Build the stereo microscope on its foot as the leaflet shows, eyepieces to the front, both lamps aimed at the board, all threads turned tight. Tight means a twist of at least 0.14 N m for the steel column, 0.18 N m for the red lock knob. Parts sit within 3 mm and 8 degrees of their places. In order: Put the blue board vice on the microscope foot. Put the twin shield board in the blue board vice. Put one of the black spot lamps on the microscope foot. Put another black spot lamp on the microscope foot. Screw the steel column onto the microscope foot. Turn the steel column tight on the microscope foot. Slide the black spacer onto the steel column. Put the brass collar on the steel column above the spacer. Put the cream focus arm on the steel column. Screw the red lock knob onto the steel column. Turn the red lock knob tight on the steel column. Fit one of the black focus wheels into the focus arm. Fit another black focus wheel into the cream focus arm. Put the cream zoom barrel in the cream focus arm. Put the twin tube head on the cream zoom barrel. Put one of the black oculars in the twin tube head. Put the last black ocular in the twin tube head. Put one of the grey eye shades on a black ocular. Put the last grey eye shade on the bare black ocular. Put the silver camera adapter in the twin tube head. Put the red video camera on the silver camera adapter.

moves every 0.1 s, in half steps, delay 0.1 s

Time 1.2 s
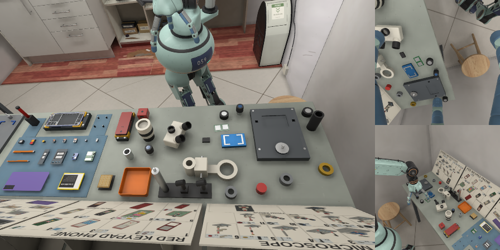C552 R475593416500600500577500564142t500418647i571541647m429541647e491500496

hold
R500494500
R502478498e498480500
R502468498e496464498
R502472496e496460498
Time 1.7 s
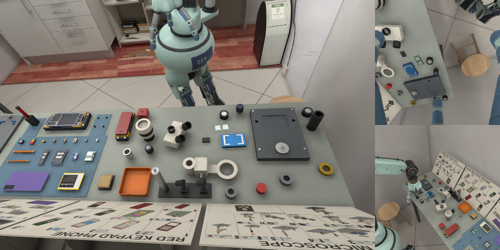C552 R475589416500600500577500564142t500418647i571541647m429541647e491499496

R500492500e498478498
hold
hold
hold
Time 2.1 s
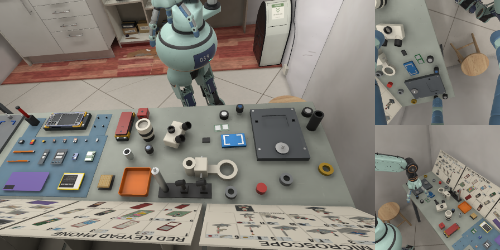C552 R475588416500600500577500564142t500418647i571541647m429541647e490493496

hold
R511502485500504500500t500502500i498499500m502499500
R521508473500508500500t500512500i490494500m510494500
R532532456500512500500i490494500m510494500
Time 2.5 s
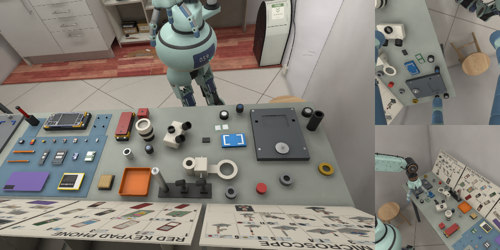C552 R476588414500600500579500562142t500420647i569540647m431540647e490494495

R541556444500518500500t500510499i491495499m509495499
R547568437500522500500t500507499i491495499m509495499
R549572435498522498500t500505500i490495500m510495500
R549572435498524498500t500505500i489494500m511494500
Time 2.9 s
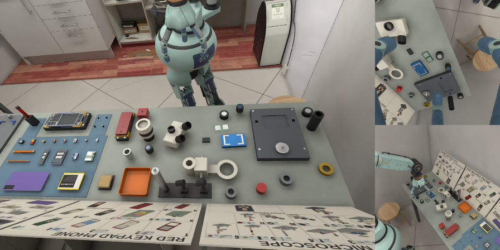C552 R485600402499600501586500550113t500434646i556532646m444532646e490496481

R549572437498524500500t500506500i489494500m511494500
R549574437498524500500t500508500i491494500m509494500
R549574437498526498500t500509500i496497500m504497500
R547572437498526498500t500509500i497498500m503498500
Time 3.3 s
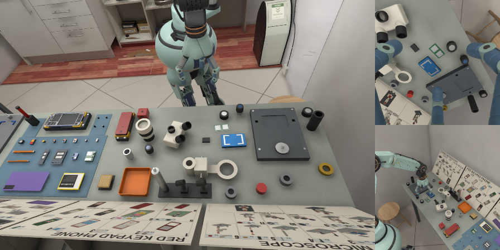C552 R496616388499600501594500534089t500442646i543525647m457525647e492503462

R549572437498524498500t500509500
R549574435498524500500t500503500i490494499m510494499
R549574435498524500500t500503500i499500500m501500500
R549574435498524498500
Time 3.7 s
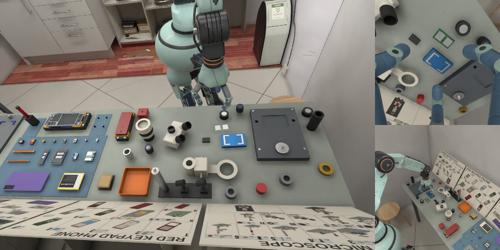C552 R506632374499600501599501516075t500451646i538522646m462522646e497515445

R547576437496522498500
R543582444496518498500
R536584452498514500500
R521572471498510500500
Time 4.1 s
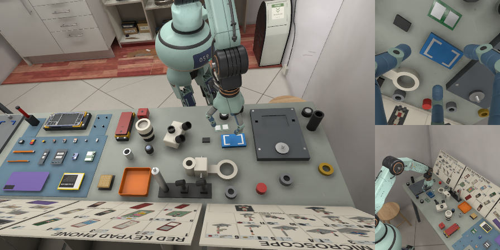C552 R516650361500600501600500501079t500452646i541524647m459524647e503531430

R507554490
R502528498
R500510500
hold
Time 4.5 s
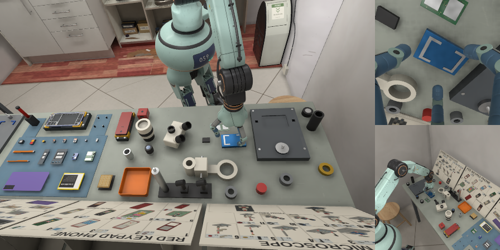C552 R518659359500600500600500498079t500452646i541524646m459524646e505540425

hold
R496508500
R494518502500500498500
R496528502
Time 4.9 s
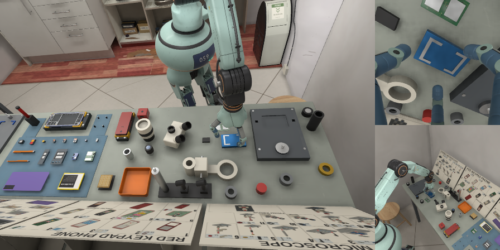C552 R517661359500600500600500498079t500452646i541524646m459524646e505541424

R498534500
R500534500
R500528500
R502520500
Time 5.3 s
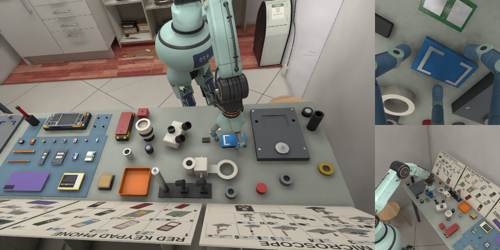C552 R517668359500600500600500498079t500452646i541524646m459524646e505545422

R500512500
R500506500
hold
hold
R500502500t500505500i496497500m504497500
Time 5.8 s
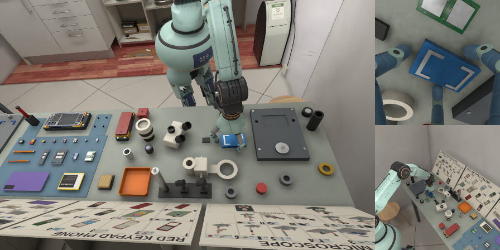C552 R517670359501600500600499498079t500452646i541524646m459524646e505546421

hold
Rt500505500
Rt500505500i496498500m504498500
Rt500505500i496498500m504498500
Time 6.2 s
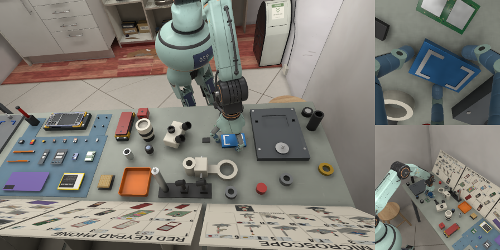C552 R517669359501600500600499498071t500457646i539522646m462522646e505546421

Rt500505500m504498500
Rt500505500i496498500m504498500
Rt500505500i496498500m501500500
R500502500t500499500
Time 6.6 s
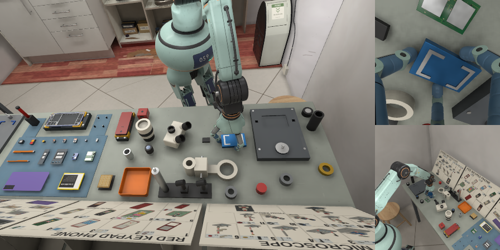C552 R517669359500600500600500498064t500462647i536521646m465520647e505546421

Ri496498500m499500500
Rt500504499i497498500m504498499
Rt500510498i490494498m511494498
Rt500516496i483491495m518490495
Rt500514496i481489494m518490494
Ri481490494m518490494
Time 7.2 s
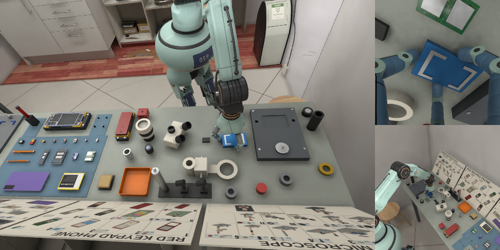C552 R517670359501600500600499498057t500466646i533519646m467519646e505546421

hold
hold
R500482500m518491495
R502462502
R518450507
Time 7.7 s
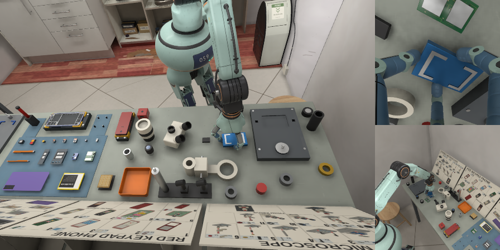C552 R517667359501600500600499498056t500466646i533518646m467518646e505545422

R537448516i481492494m519492494
R561454525502502500500
R580462534502504500500
R588474537500506500500
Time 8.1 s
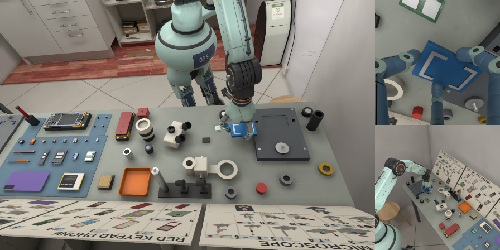C552 R527657363500600500600500497056t500467646i533518646m467518646e509538427

R588484537500506500500
R592494537500506498500
R590504537i481493494m520493494
R578514534500504498500
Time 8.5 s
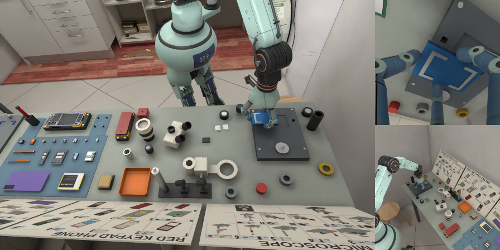C552 R547654371500600499600499492056t500467646i533518646m467518646e518535433

R561522527
R535526514
R512528505t500510497i480494494
R500518500
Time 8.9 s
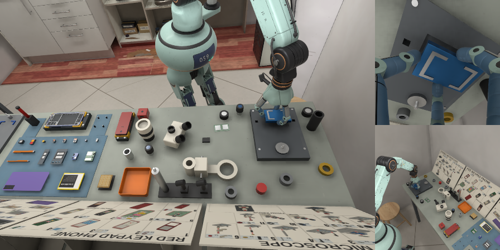C552 R558659376501600499600499491056t500467646i533518646m467519646e526538434

R500504500
R500500500500502500500
R500500500
hold
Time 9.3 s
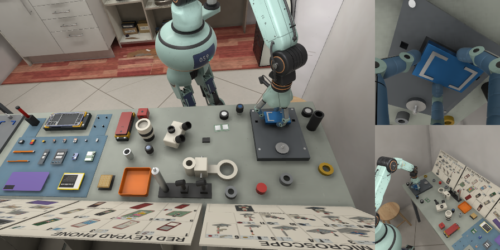C552 R558661376501600499600499490056t500467646i533519646m467519646e526540433

hold
R496502498500498498500
R492508496500498496500
R494510498
R498508500
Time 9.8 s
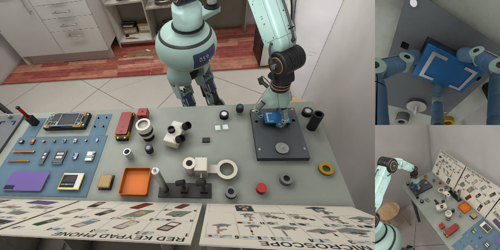C552 R557662376502600499600498491056t500467646i533519646m467519646e526540433

R500508500t500509497i480495494m520493493
R500506500
R500504500
R500502500
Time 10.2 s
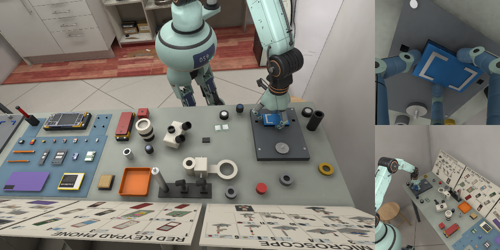C552 R557664376502600499600498491056t500467645i532519646m467519646e526541432

R500502500
Rt500508498m521493493
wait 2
R500498500500498498500
R498494500500496498500m521494494
hold
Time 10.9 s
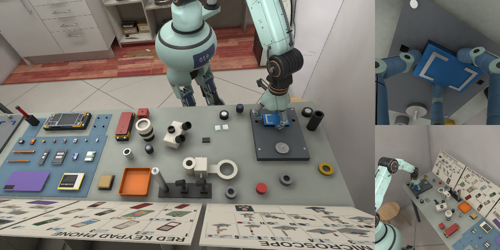C552 R557664376503600499600497492056t500468645i532520646m467519646e526541432

R500500500
R500504500
R500504500
Rt500507498
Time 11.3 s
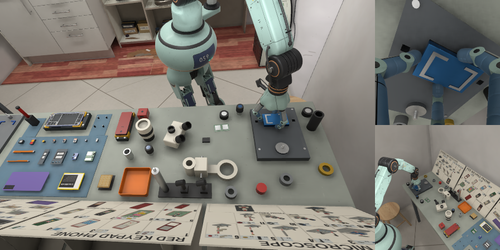C552 R557664376503600499600497493056t500468645i532520646m467520646e525541432

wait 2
R500502500t500503500i489497498m511497498
Rt500500501i499500500m501500500
Rt500498500i502501500m498501500
Rt500495500i503502500m497502500
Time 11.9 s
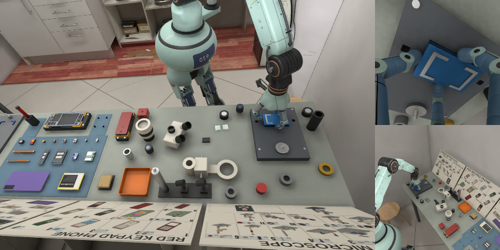C552 R557664376503600499600497493057t500468646i533520646m466521647e526541432

Rt500487500i507504500m493504500
Rt500485501i508504500m493504500
Rt500486501i508504500m497501500
Rt500489501i503501500
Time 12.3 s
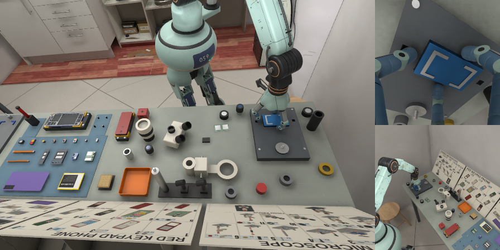C552 R557664376503600499600497493073t500458645i539524646m460524647e526541432

R500504500i499499500
hold
Ri498498500
Rt500498501
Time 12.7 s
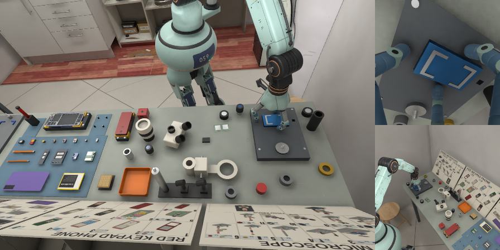C552 R557664376502600499600497493079t500451646i541524646m460524647e526541432

hold
R498500500t500499501
R500492500t500499501
R500480500t500500501
R500466500t500503500
R498466500t500504499
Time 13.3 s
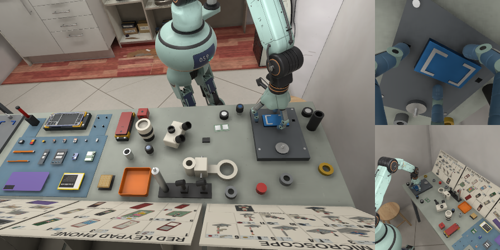C552 R557662376503600499600497493079t500450647i540523646m460524647e525540433

R498474500
R500486500502500500500
hold
hold
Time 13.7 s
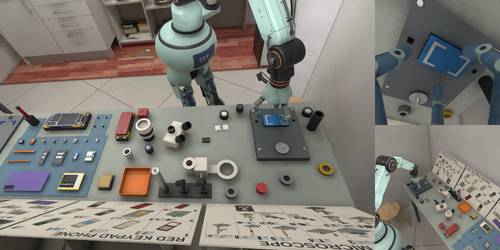C552 R557656376503600500600497493077t500454646i540523646m460524647e524537435

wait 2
Rt500495502i504503502m496502502
Rt500483503i514508503m486508503
Rt500474502i524514501m476514501
Rt500471498i525514498m475514498
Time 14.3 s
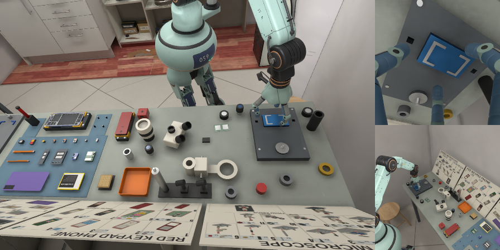C552 R557656376503600500600497493090t500447649i546526648m454527649e524537434

Rt500482497i517510497
Rt500490498
Rt500497499
hold
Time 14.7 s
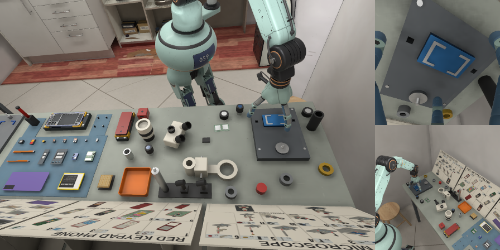C552 R557656376503600500600497493142t500419647i570540647m430540647e524537434

R500498500t500506500i495497500m504498500
R500494500t500513500i489494500m510494500
R498490500500498500500t500512500i490494500
R494490500500496500500t500509499i490495499m509495499
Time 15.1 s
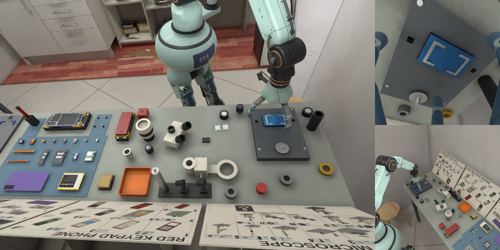C552 R557655376503600500600497493134t500425647i565537647m435538647e524536435

R492492500500494500500t500506500i490494500m509495500
R486492501500490500500t500505500i490494500m509495500
R480494499500488500500t500505500i489494500m510494500
R476494499498484500500t500507500i490494500m509495500
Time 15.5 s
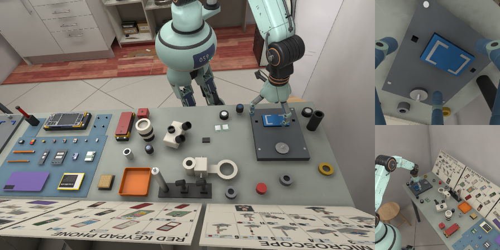C552 R555653376503600500600497498108t500435647i552530647m446531647e523535435

R476494499498482502500t500508500i490494500m510495500
R474496499500480502500t500508500i490494496m510494499
R474498499500480500500t500508500i490494493m510494496
R472498499500478500500t500509500i488493487m510494491
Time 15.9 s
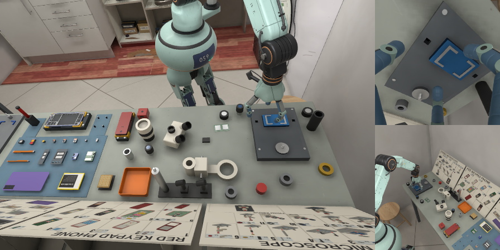C552 R549652376503600500599497511083t500445647i539523646m458524647e520532436

R472498499500478502500t500508500i489494490m511493487
R472498499500480502500t500512494i490495494m510494490
R474500499500480500500t500512490i492495498m509495495
R474500499500478500500t500512488i495497499m508496498
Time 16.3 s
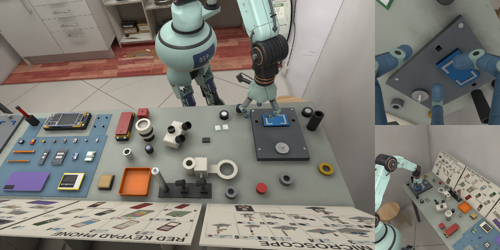C552 R543652376502600500596498527054t500456645i525515634m472516634e517531436

R472500499500478502500t500511491i497498499m505497499
R474502499498480502500t500509496m503498500
R474502501498480500500t500507498
R472502501500480500500t500505499
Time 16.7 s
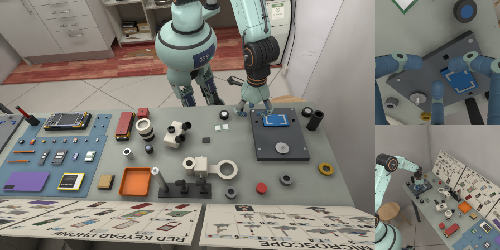C552 R538652375502600500591498542034t500472633i520512632m479512633e514530435

R472502499500478500500t500494502i498499499m503499499
R474504499500478502500t500502500i499500500m501500500
R474504499500480502500
R474506499500480500500m499500500
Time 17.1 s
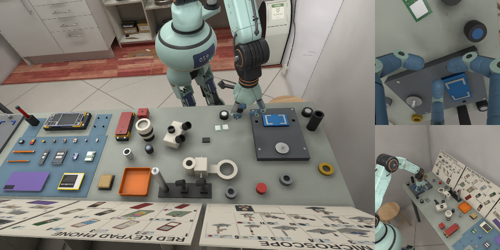C552 R532653376502600500583499556031t500472634i519511632m481511632e512529435

R474506499500478500500
R472506499500478502500
R472506499500480502500
R474508499500480500500
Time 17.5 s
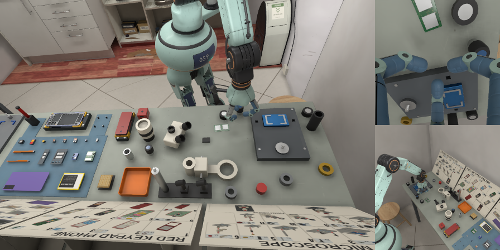C552 R526654376501600500572499569029t500477632i519512632m481511632e509528434

R474510499498480500500
R472512499498478502500
R472512501500478502500
R474512499500482500500
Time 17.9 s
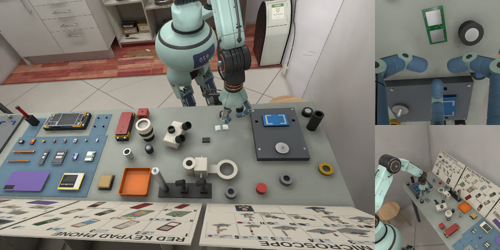C552 R520656376501600500560500580029t500477632i519512632m480511632e506529433

R476514499500484500500
R480514499500486500500
R486514499500490500500
R492516500500494500500
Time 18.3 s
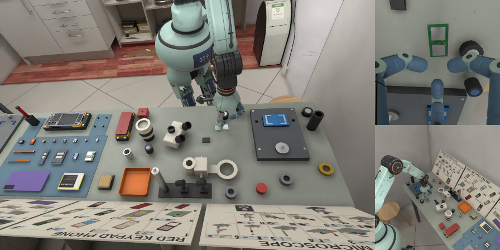C552 R514659376501600500549499587029t500477632i519512632m480511632e504530432

R496516500
R498514500
R500514500
R500512500
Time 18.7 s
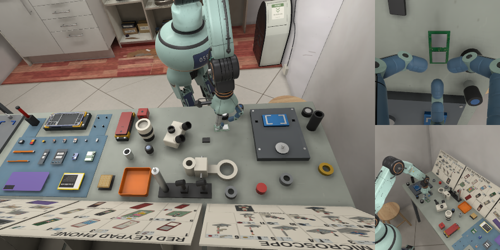C552 R513662376501600500547499588029t500477632i519512632m480511632e504532430

R500508500
hold
hold
hold
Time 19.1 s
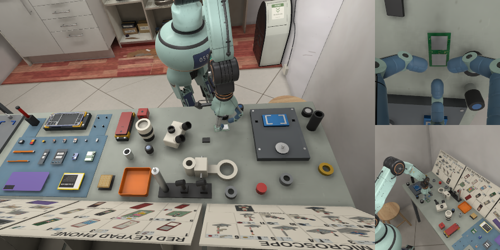C552 R513664376501600500547499588029t500477632i519512632m480511632e504533429

R502512502500500502500
R502526506
R500534504
R500534500
